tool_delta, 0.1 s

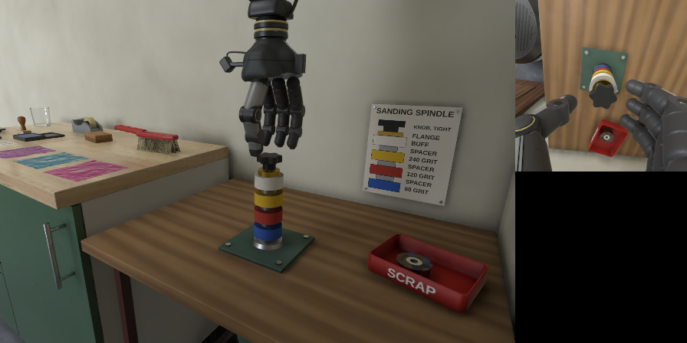R 22 107 584, -1 100 0, 48 1 88, 74, tips 0 -48 176, 30 44 178, 0 49 179, -30 43 178. Base. Camera 335, 0 28 96, 100 0 0

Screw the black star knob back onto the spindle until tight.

R507477465500500500510t500496500i500506500m500505500r500508500 B500500500
